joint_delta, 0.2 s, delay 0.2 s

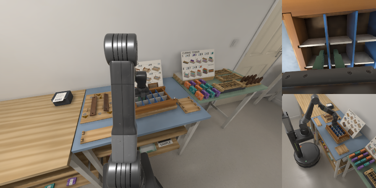R joints 15 37 88 0 55 -18, 516 -189 920, 0 0 -100, 6 -100 0, 24. Torso joints 437. Base. Camera -85 -23 1490, 76 -20 -62, -26 -97 0

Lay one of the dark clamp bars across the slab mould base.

R489468473514559504524 B500500500
